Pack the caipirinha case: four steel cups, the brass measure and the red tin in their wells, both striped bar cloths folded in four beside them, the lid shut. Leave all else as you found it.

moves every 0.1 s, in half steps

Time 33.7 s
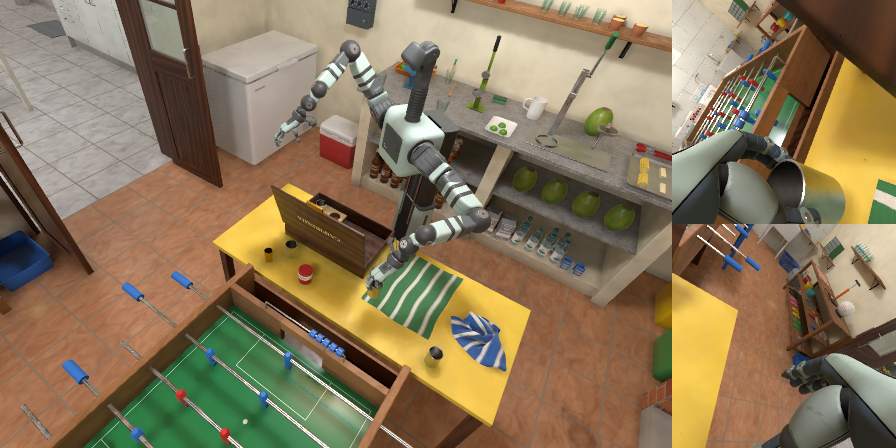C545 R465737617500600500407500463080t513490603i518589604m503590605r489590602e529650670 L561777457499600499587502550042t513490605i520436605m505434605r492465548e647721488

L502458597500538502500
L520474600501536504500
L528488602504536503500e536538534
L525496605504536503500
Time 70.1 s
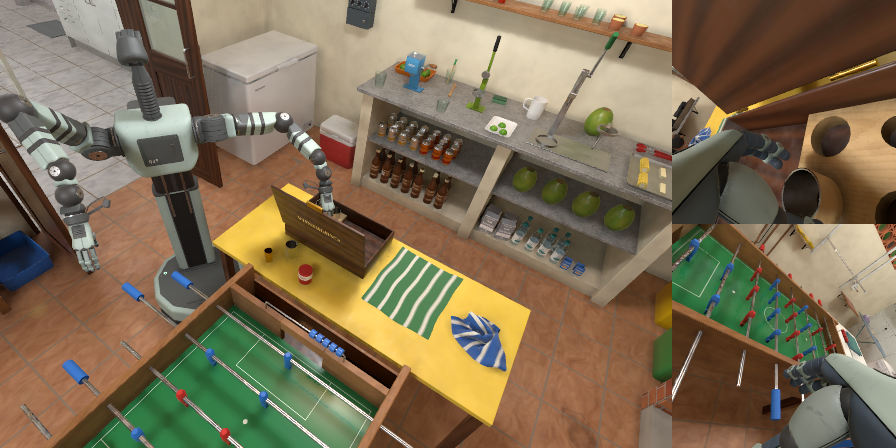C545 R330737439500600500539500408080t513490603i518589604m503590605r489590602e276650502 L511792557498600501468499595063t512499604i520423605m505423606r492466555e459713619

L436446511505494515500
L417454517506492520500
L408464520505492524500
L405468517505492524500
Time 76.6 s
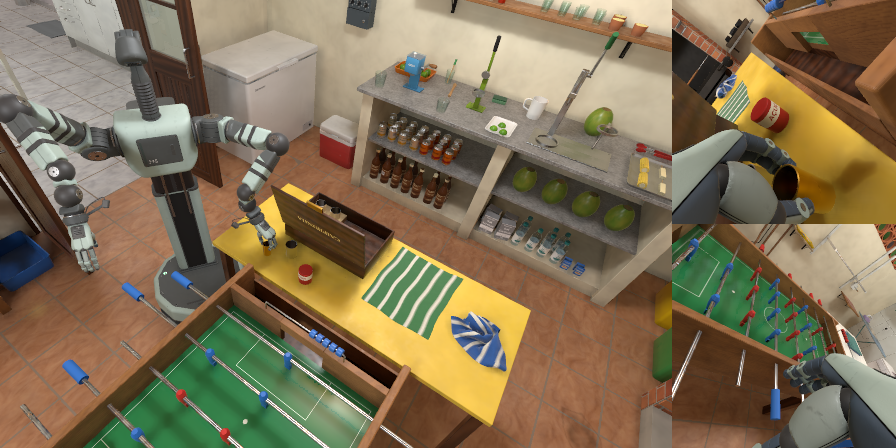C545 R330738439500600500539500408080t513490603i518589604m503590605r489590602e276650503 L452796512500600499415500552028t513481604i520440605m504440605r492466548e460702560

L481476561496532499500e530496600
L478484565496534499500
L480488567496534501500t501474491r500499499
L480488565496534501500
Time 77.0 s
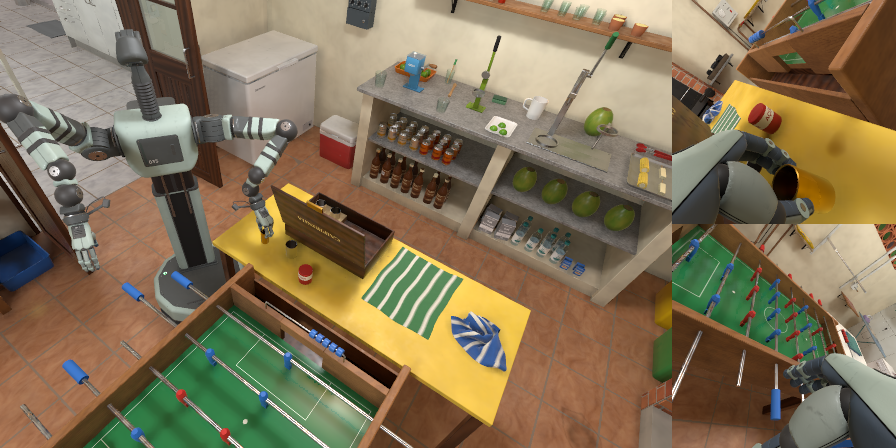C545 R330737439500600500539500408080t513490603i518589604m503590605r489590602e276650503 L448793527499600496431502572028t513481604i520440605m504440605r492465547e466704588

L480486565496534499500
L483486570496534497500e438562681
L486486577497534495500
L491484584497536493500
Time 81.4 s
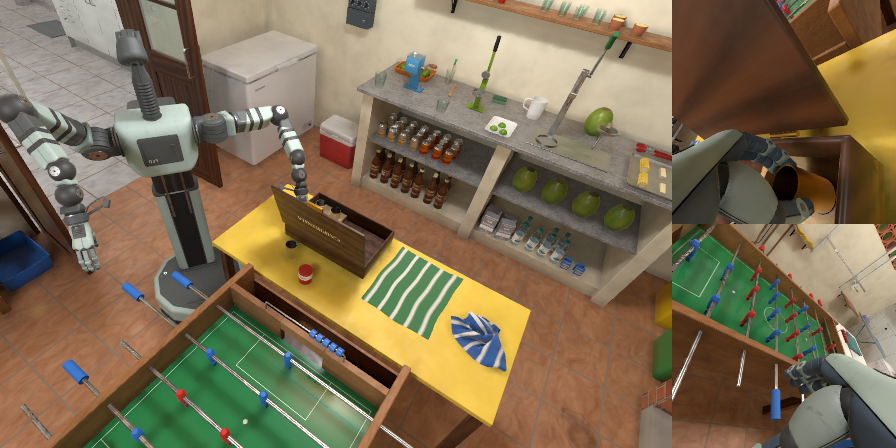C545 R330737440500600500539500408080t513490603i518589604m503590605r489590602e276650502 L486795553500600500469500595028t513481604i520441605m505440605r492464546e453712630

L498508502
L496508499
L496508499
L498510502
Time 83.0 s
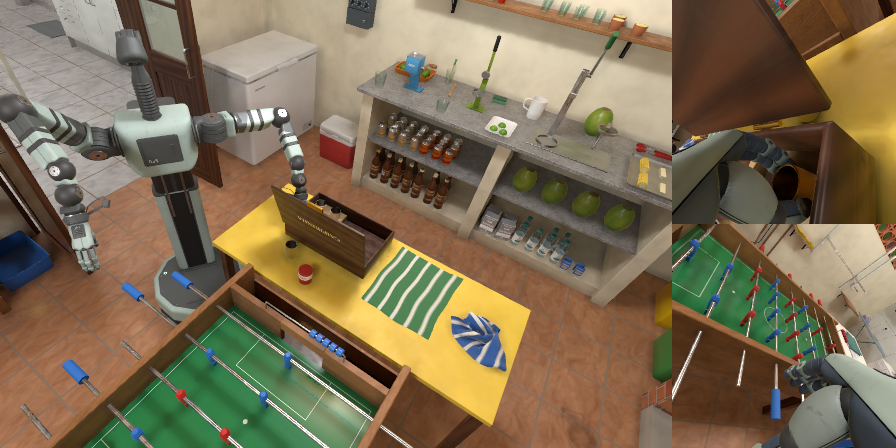C545 R330737440500600500539499408080t513490603i518589604m503590605r489590602e276650502 L486802552500600500469500595028t513481604i520441605m505440605r492464546e455712626

hold
Lt501474491i499513497
hold
hold
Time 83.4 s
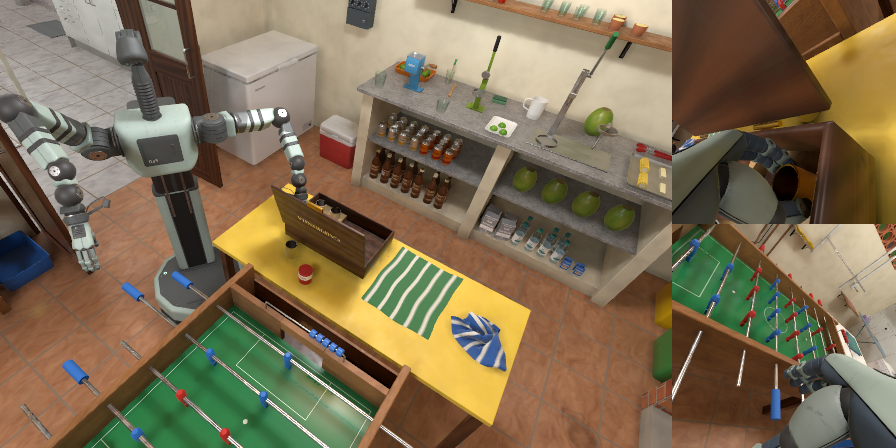C545 R330737440500600500539499408080t513490603i518589604m503590605r489590602e276650502 L486802552500600500469500595028t513481604i521441605m505440605r492464546e455712626

Lt501476493i498512497m499513496
Lt501489498i499505499m500506498
Lt501500500i500499500m501500500
L498500502t501500500m500499500
Lt500500499i500499500m500499500
Lt500500499i500499500m500499500
Lt500501500i500498500m500498500
Lt500506500i500494500m500494500r500501501
Lt500508501i500493500m500493500r500501504
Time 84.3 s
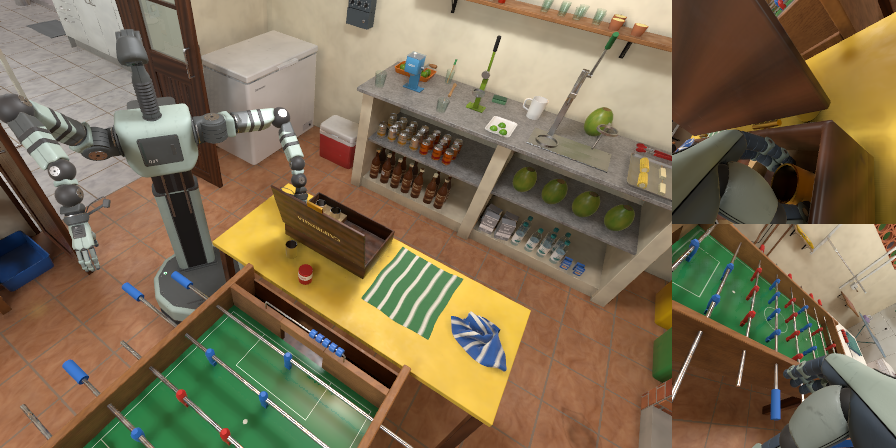C545 R330737440500600500539500408080t513490603i518589604m503590605r489590602e276650502 L486803553500600500469500595036t513485604i521437605m506436605r492464547e455712626

Lt500506500i500496500m500495500
Lt500502500m500499500r500501505
Li499500500r500501505
L498496502
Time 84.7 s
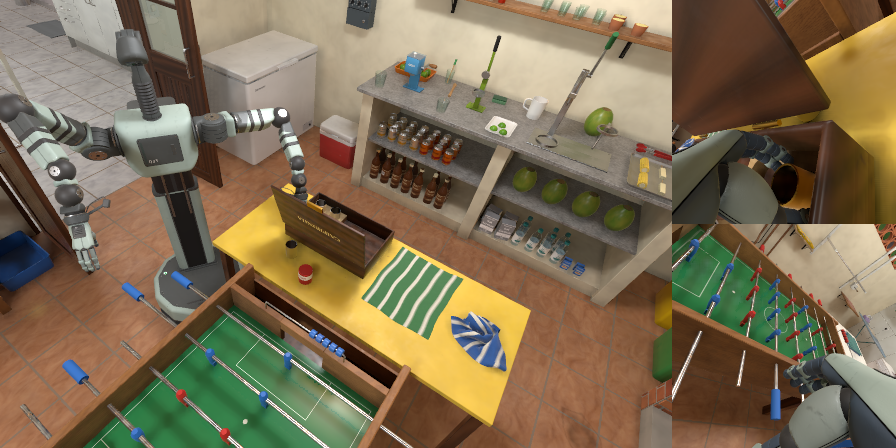C545 R330737440500600500539499408080t513490603i518589604m503590605r489590602e276650502 L486803553500600500469500595045t513490604i520432605m506432605r492466552e455712626

L498480502r500500503
L498454502
L511440517500504500500
L527434536500512500500
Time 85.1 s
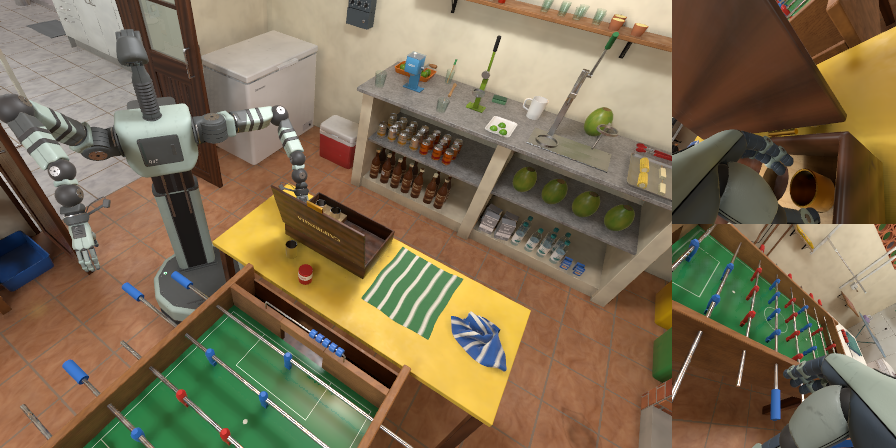C545 R330737439500600500539500408080t513490603i518589604m503590605r489590602e276650502 L487794554500600499470500595045t513490604i520432605m506432605r492466555e452712631

L541440549500518500500
L548450555500520500500
L542462545500518500500
L530474533502512498500
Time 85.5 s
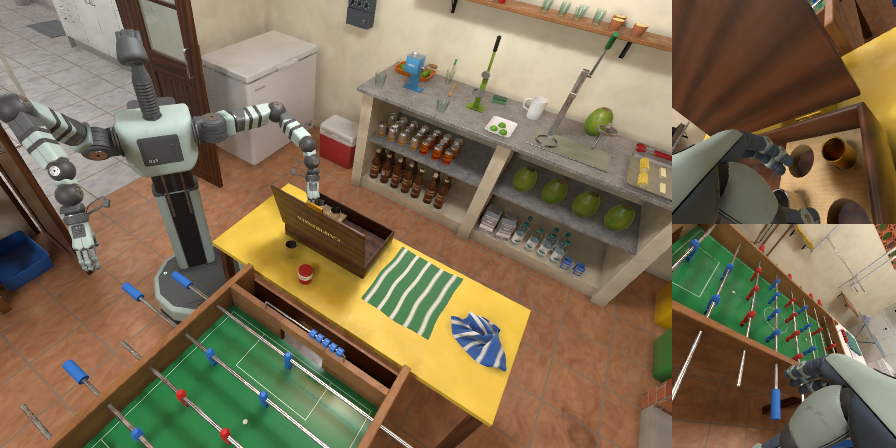C545 R330737440500600499539499408080t513490603i518589604m503590605r489590602e276650502 L496783565499600499483501599045t513490604i520432605m506432605r492466555e450710634

L516484520502506498500
L503492507500502500500
hold
hold
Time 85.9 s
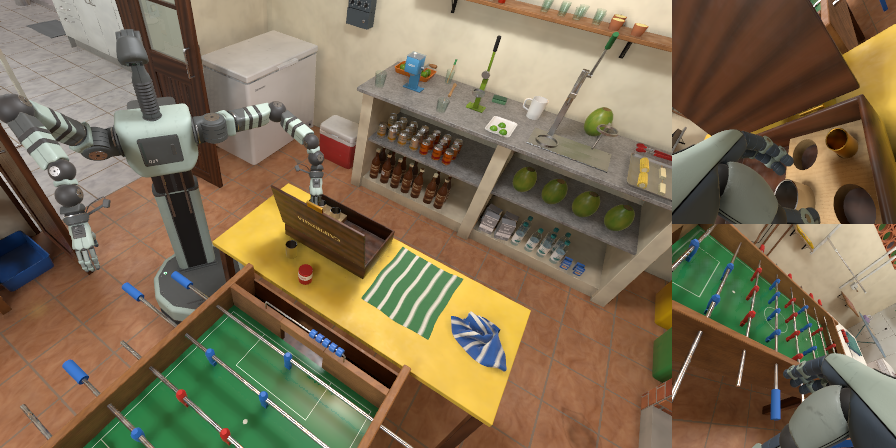C545 R330737440500600500539500408080t513490603i518589604m503590605r489590602e276650502 L499781567499600500486500599045t513490604i520432605m506432605r492466555e450709633

hold
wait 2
L500500502
hold
hold
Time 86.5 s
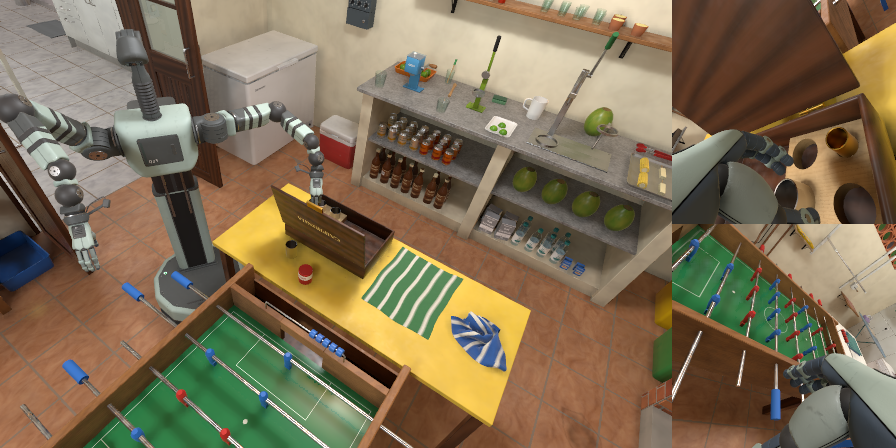C545 R330737440500600500539500408080t513490603i518589604m503590605r489590602e276650502 L499782567500600500486500599045t513490604i520432605m506432605r492466555e450709633

hold
B502494498
B506482495
B509472492
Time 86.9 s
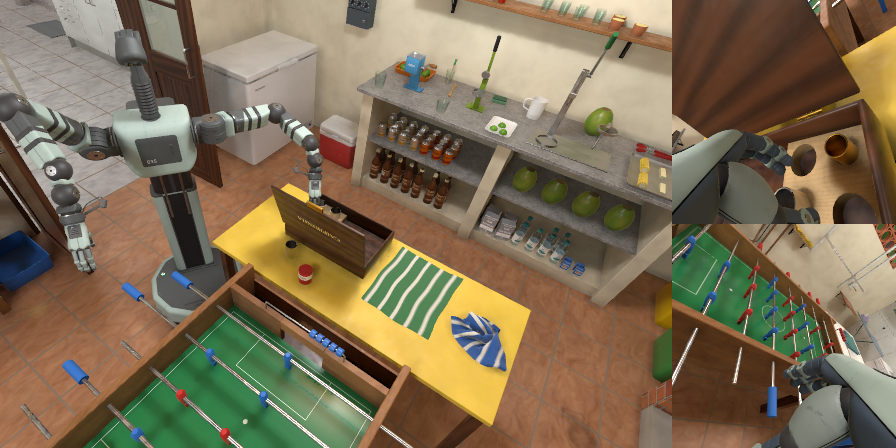C545 R326737437500600499538499408080t513490603i518589604m503590605r489590602e273650500 L496782563499600499487500599045t513490604i520432605m506432605r492466555e448709630

B509471491
B506482494
hold
hold
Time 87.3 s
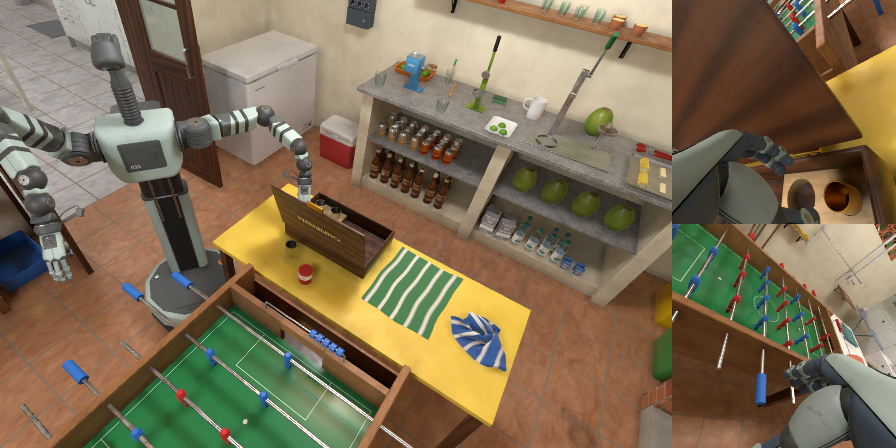C545 R315738430501600500536500407080t513490603i518589604m503590605r489590602e265650496 L487780553500600500489500599045t513490604i520432605m506432605r492466555e442709622

hold
hold
hold
hold
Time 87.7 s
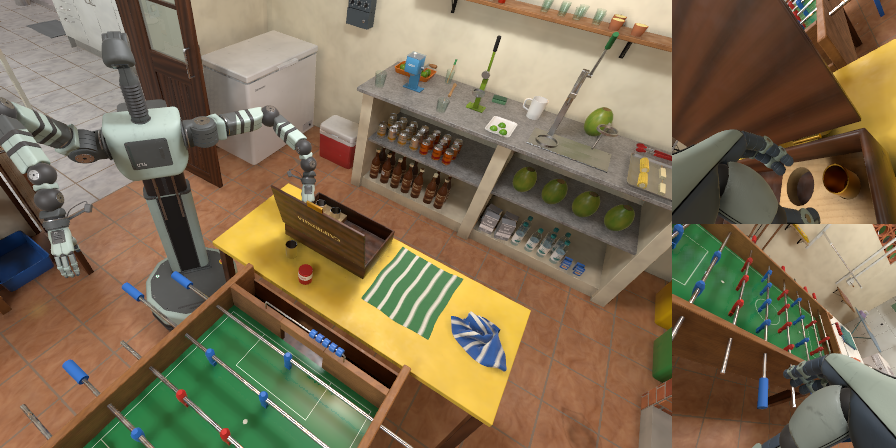C545 R318737432500600499537499407080t513490603i518589604m503590605r489590602e266650496 L490782556499600500488500599045t513490604i520432605m506432605r492466555e443709623

hold
hold
hold
L499500506500498500500
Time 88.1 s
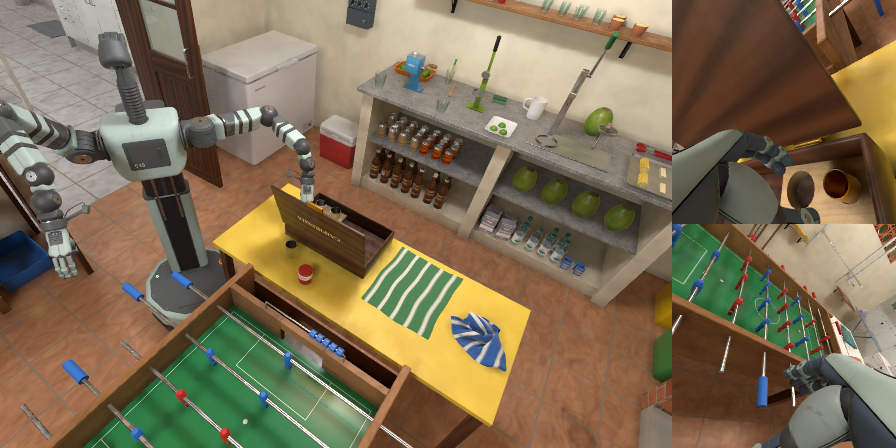C545 R317737432500600499537499407080t513490603i518589604m503590605r489590602e265650496 L489782555499600500488500599045t513490604i520432605m506432605r492466555e443709623

L477500512500490500500t500503500i500496500m500496500
L453498519500482500500t500507500i500493500m500493500
L429498528502474500500t500510500i500490500m500490500
L413502533502468502500t500510500i500491500m500491500
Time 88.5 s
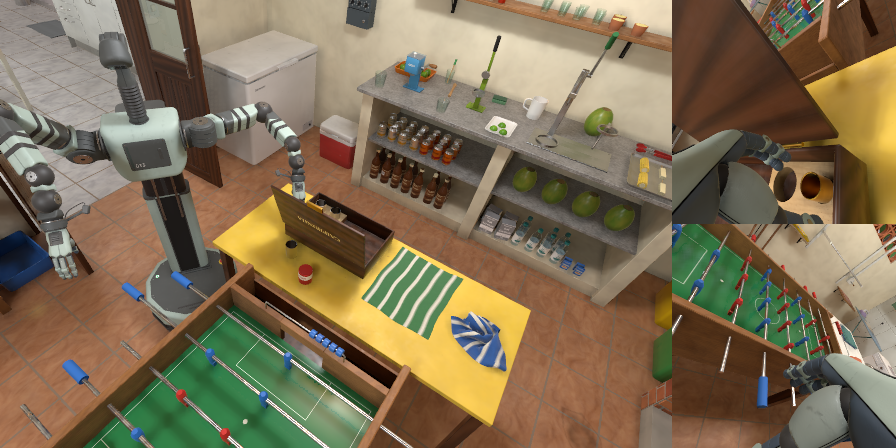C545 R317737432500600500537500407080t513490603i518589604m503590605r489590602e265650496 L478782560499600501472499596060t513497604i520424606m506424605r492466555e435710631

L406502528502466502500t500506500
L403502515502466500500
L402500490502472500500
L405498464504480501500
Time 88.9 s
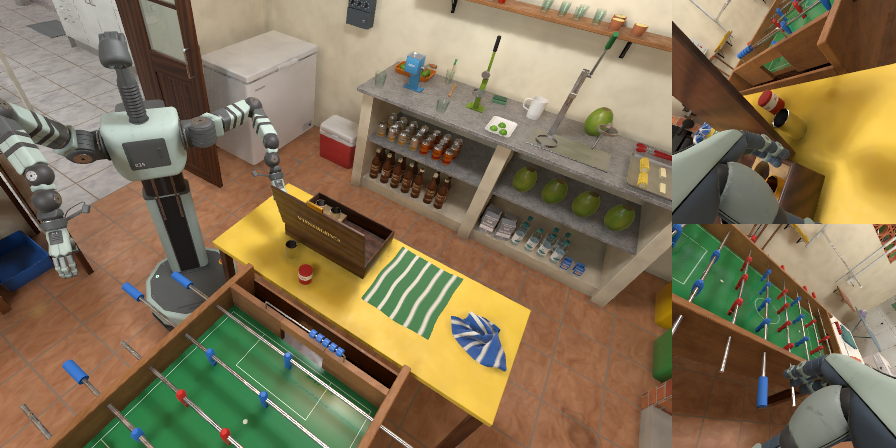C545 R317737432500600499537499407080t513490603i518589604m503590605r489590602e266650496 L457782561498600502451497587069t513501604i520420605m506420605r492466555e423711641

L419498438504484499500
L437498421502484498500
L455496411500482500500
L474498407498478500500
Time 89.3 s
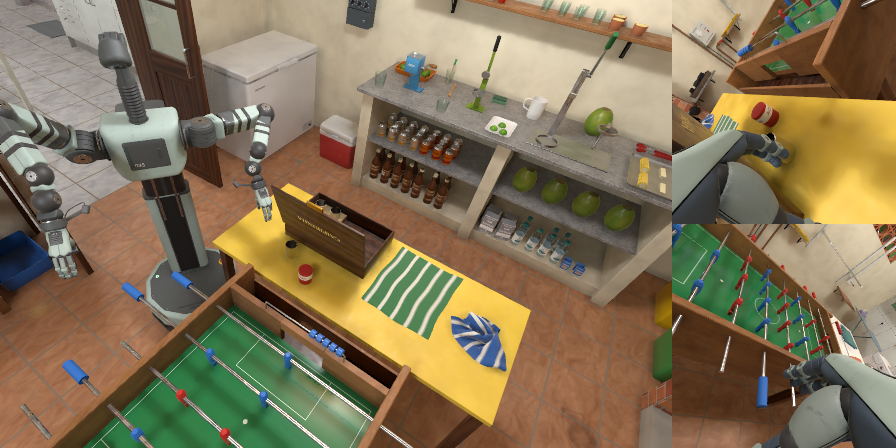C545 R317737432500600499537499407080t513490603i518589604m503590605r489590602e266650496 L445782542499600503440497580069t513501604i520420605m506420605r492466555e438710629

R498500502 L496502411499472496500
L516504424499468494500
L529504439502466492500
L538506457506464491500
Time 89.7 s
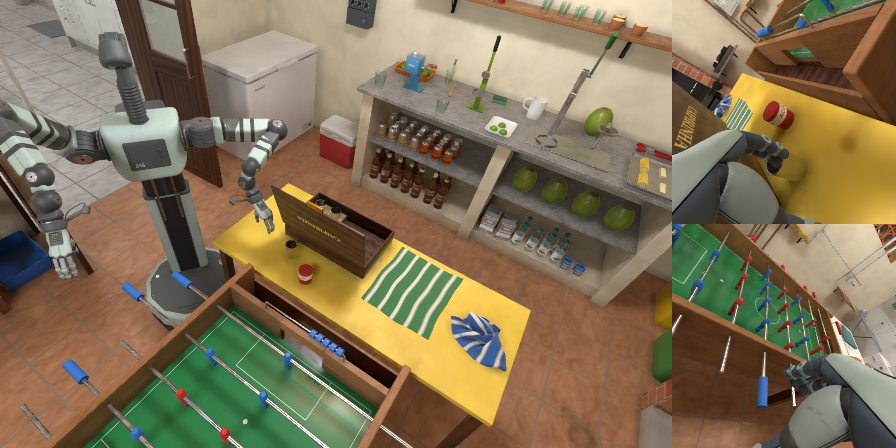C545 R317738432500600500537500407080t513490603i518589604m503590605r489590602e265650496 L450784526503600504422500563069t513501604i520420605m506420605r492466555e455709596

L543508468508464491500
L548510475508464491500e507488399
L551512480510466492500e501478408
L555510483512466492500e494470411
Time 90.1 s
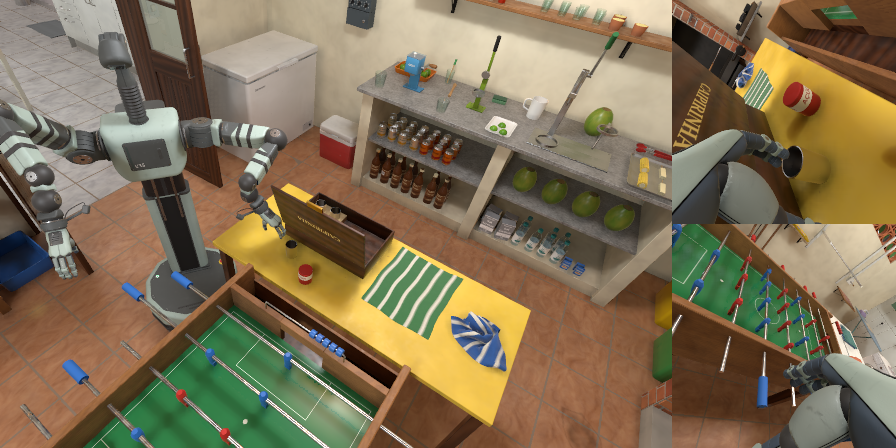C545 R317738432500600500537500407080t513490603i518589604m503590605r489590602e265650496 L461786521507599513409501540069t513501604i520420605m506420605r492466555e457707574

L554510487513466495500e488470420
L553510489513468495500e485478425
L553512491513470495500e482486431
L548510494511472496500e482494439
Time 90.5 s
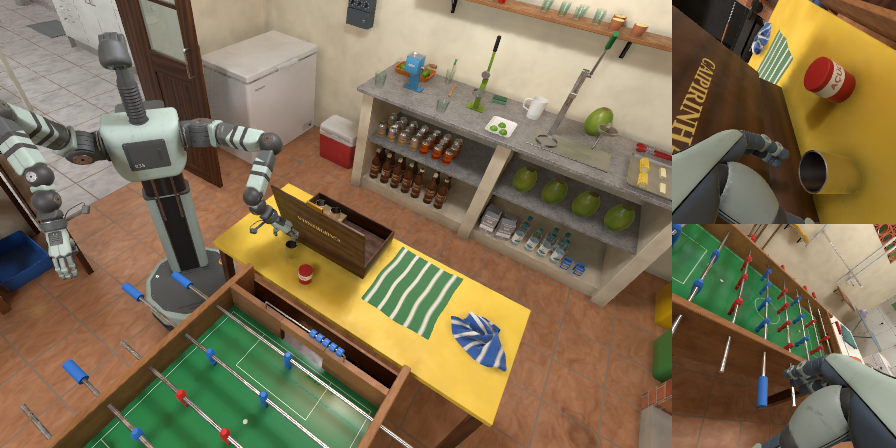C545 R317738432500600500537499407080t513490603i518589604m503590605r489590602e265650496 L473789518506597524401501517069t513501604i520420605m506420605r492466555e454701558

L538506494509478498500e484496452
L525504497506486499500e487498465
L510502500e492500478
L502500502500498500500
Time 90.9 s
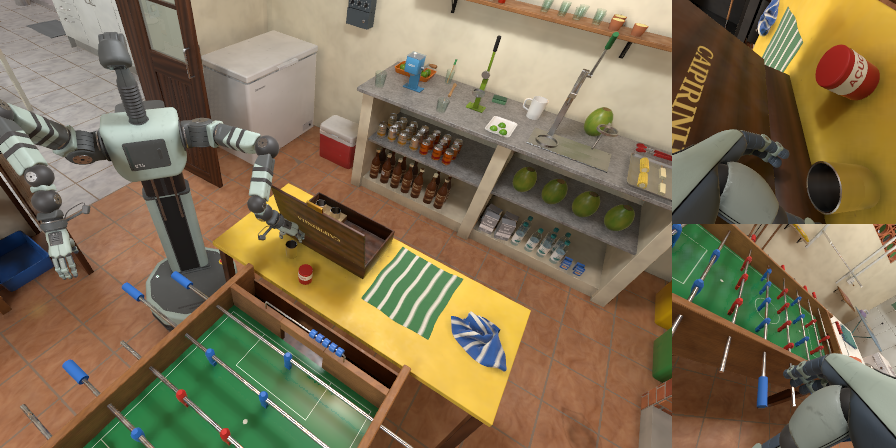C545 R317738432500600500537499407080t513490603i518589604m503590605r489590602e265650496 L478790517503596529400501508069t513501604i520420605m506420605r492466555e451700551

hold
hold
L496516501
L494532501e489506473
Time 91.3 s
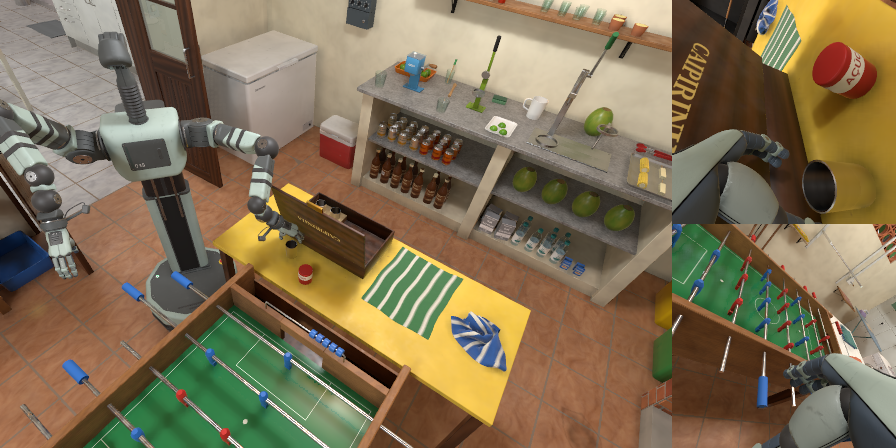C545 R317737432500600500537499407080t513490603i518589604m503590605r489590602e265650496 L477793518503596529400501507069t513501604i520420605m506420605r492466555e451701550

L496540501e486506469
L496538499e486510469
L496534501
L497526504
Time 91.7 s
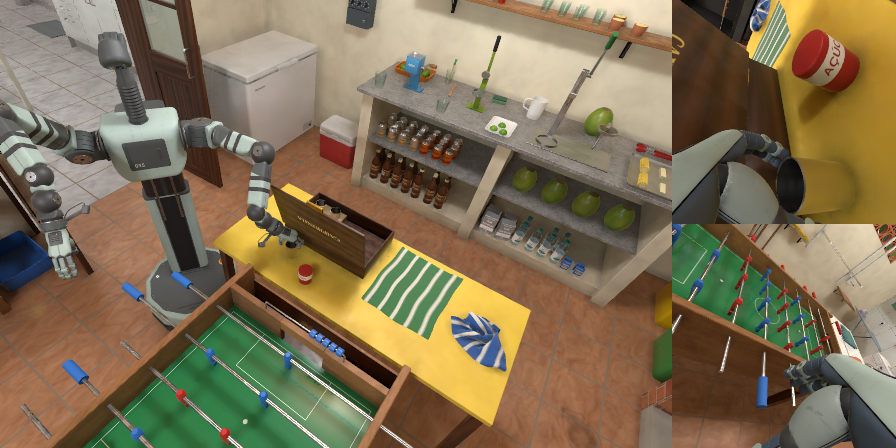C545 R317738432500600500537499407080t513490603i518589604m503590605r489590602e265650496 L477801517503596528400501508069t513501604i520420605m506420605r492466555e448703544

L499516504
hold
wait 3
Lt500497500i500501500m500502500
Lt500493500i500505500m500505500
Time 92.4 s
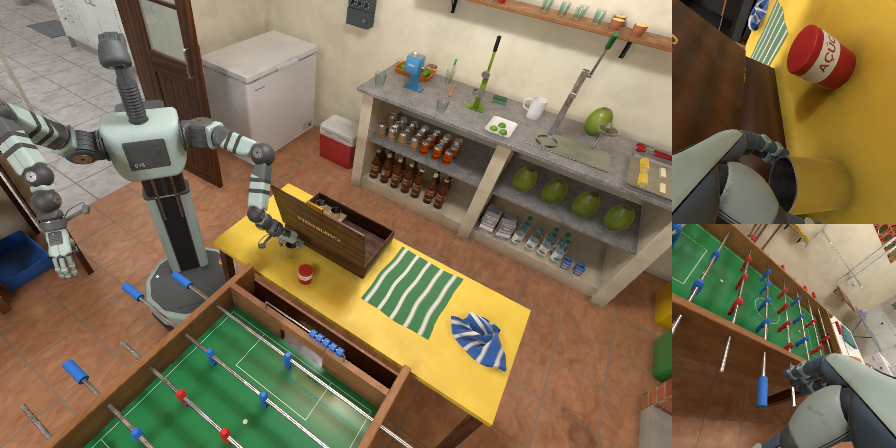C545 R317738432500600500537499407080t513490603i518589604m503590605r489590602e265650496 L477802517503596528400501508067t513500604i520421605m506421605r492466555e448704544

Lt500490500i500508500m500509500
Lt500489500i500510500m500511500
Lt500489500i500511500m500511500
Lt500495500i500506500m500505500
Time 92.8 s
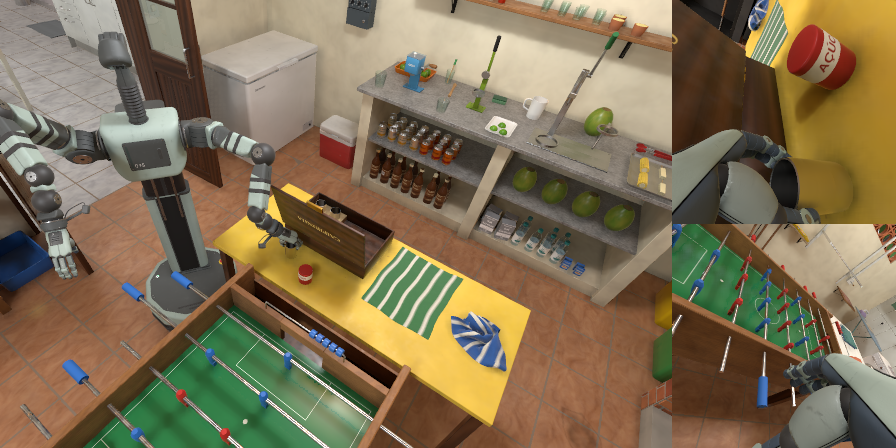C545 R317738432500600500537500407080t513490603i518589604m503590605r489590602e265650496 L477802517503596528400501508046t513490604i520431606m506431605r492466555e448704544

Lt500500501i500499500m499500500
Lt501489499i500503500m500504499r500500499
Lt502477496i499509499m500510498r500500497
Lt502471493i499514498m500514497
Li499515498m500514496
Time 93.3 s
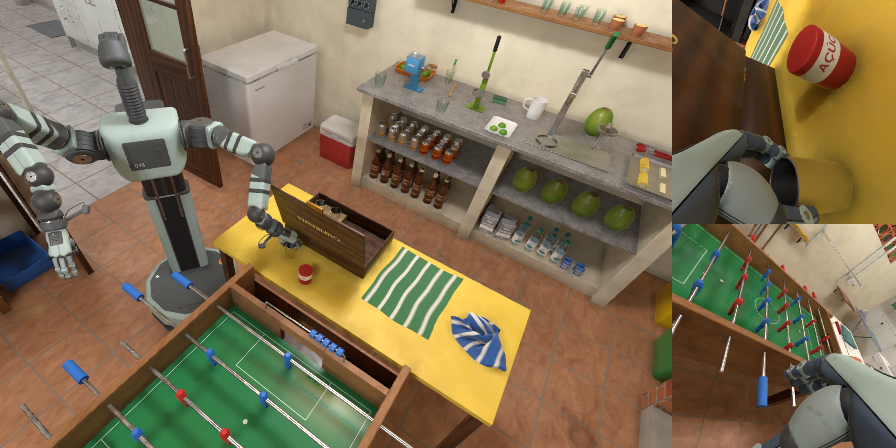C545 R317738432500600500537499407080t513490603i518589604m503590605r489590602e265650496 L477802517503596528400501508043t513487604i520431606m505432605r492466553e448704544

Lt502472492i499517497m499516496r500500498
Lr500500498
Lr500500498
Lt502471492m500515496r500500498
L498494502
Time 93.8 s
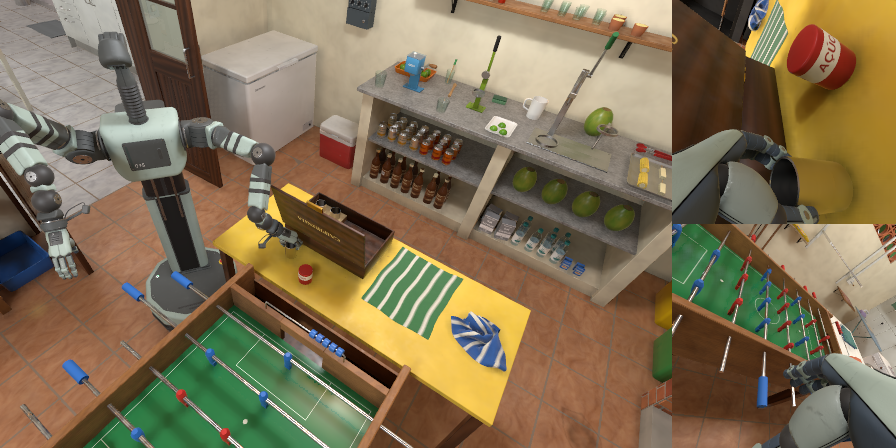C545 R317738432500600500537500407080t513490603i518589604m503590605r489590602e265650496 L477803517503596528400501508042t513488604i520432605m505433605r492466550e448704544

L498470502t502472493i498515498r500500498
L493444505t502473494i498514498m500513497r500499498e501462506
L459440518504504501500t502474494e491444496
L424450531506508501500t502475494i499513498e476438477
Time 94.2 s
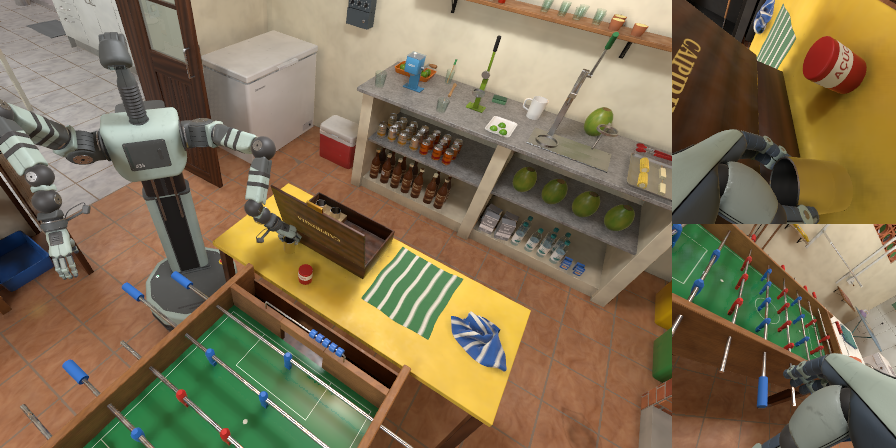C545 R317738432500600500537500407080t513490603i518589604m503590605r489590602e265650496 L473794519503596529400501509043t513488604i520432605m505433605r492465548e448696545

L406456538508508502500m500512497r500499499e465436464
L405462544510506502500e454438456
L414464560508504502500e447438458
L427466575506500501500e446440466
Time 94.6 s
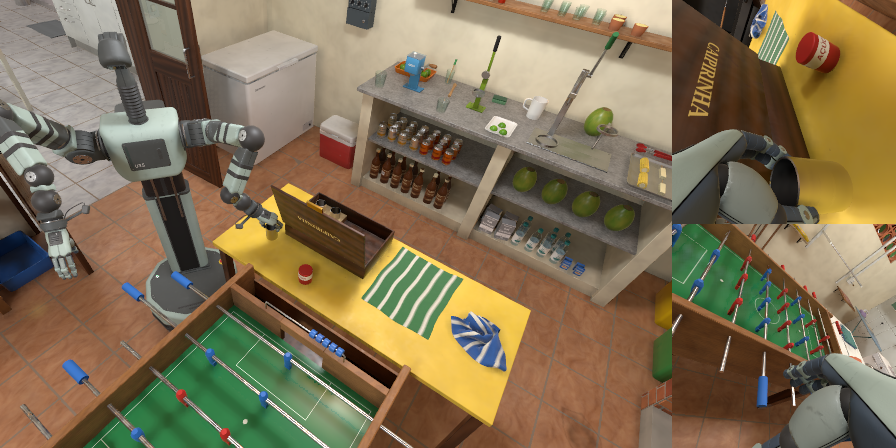C545 R317738432500600500537500407080t513490603i518589604m503590605r489590602e265650496 L453785528504594534401499515043t513488604i520432605m505433605r492464547e439682537

L451470590504496501500e468454489
L477474601504490501500
L512474601500490500500e520470551
L544474593498492500500e528464579
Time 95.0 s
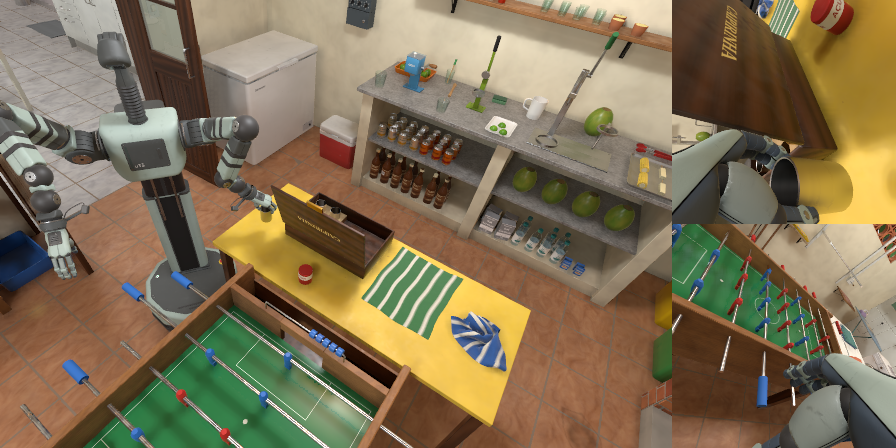C545 R317738432500600500537500407080t513490603i518589604m503590605r489590602e265650496 L448779549503594535400499510043t513488604i520432605m505433605r492464547e437673541

L565474581498492500500
L578476565496496499500
L589478555496500497500
L594484550496502497500e505482613
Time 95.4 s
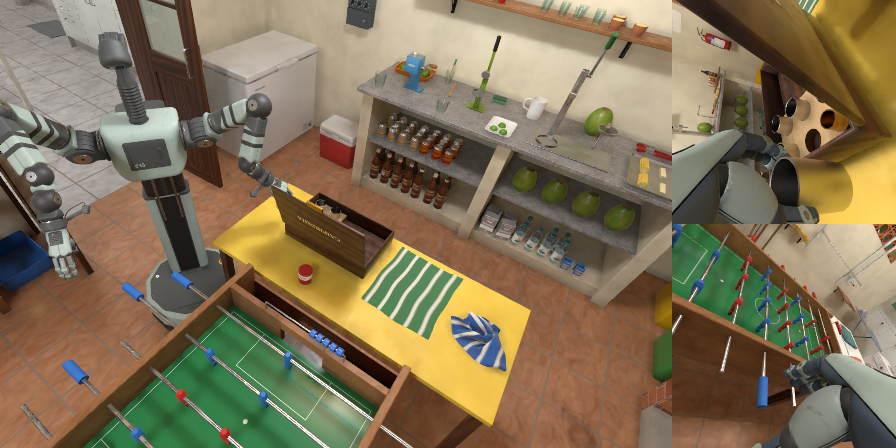C545 R317737432500600500537500407080t513490603i518589604m503590605r489590602e265650496 L465774564502594533400500507043t513488604i520432605m505433605r492464547e444667570

L598492541496504497500e490480565
L601502527496510497500e488484518
L600516511496516499500e501502486
L590532498496520499500e515522466
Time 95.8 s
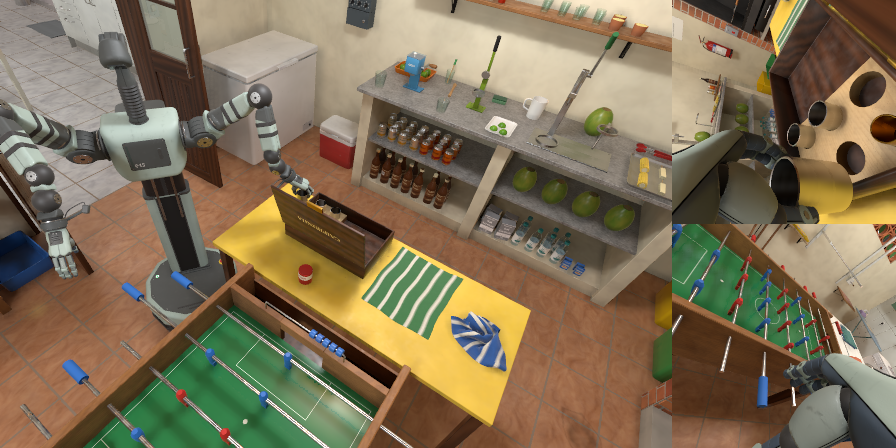C545 R317737432500600500537499407080t513490603i518589604m503590605r489590602e265650496 L488775570505595530401501514043t513488604i520432605m505433605r492464547e443664577

L558546496496514499500e524538464
L525554497498508500500e527548479
L504550499
L498540502
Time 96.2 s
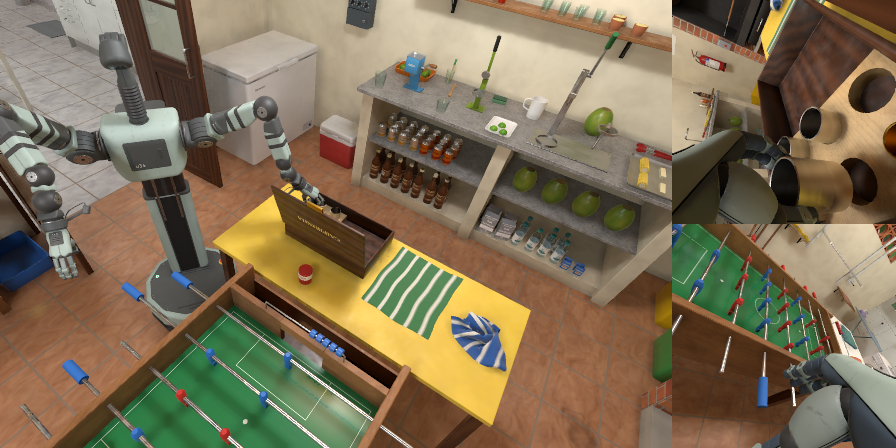C545 R318738432500600500537500407080t513490603i518589604m503590605r489590602e265650496 L497787569507596528402501521043t513488604i520432605m505433605r492464547e449674573

L496522501
hold
hold
hold
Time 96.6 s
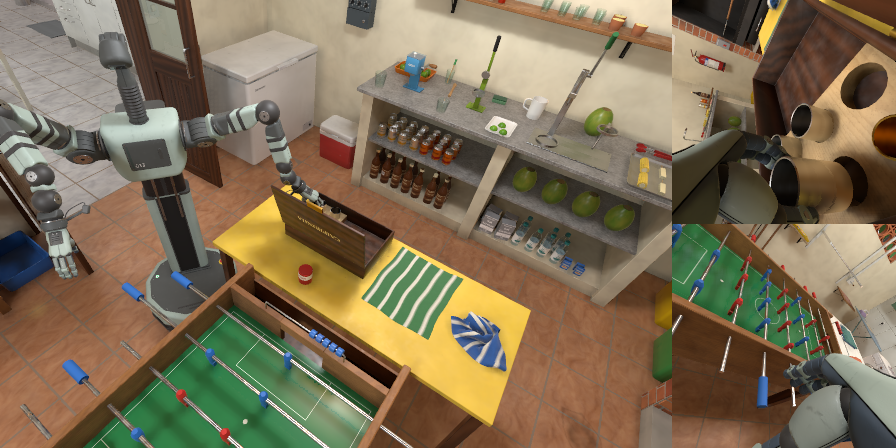C545 R317738432500600500537500407080t513490603i518589604m503590605r489590602e265650496 L497790569507596528402501521043t513488604i520432605m505433605r492464547e450676573

hold
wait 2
L496496499
hold
hold
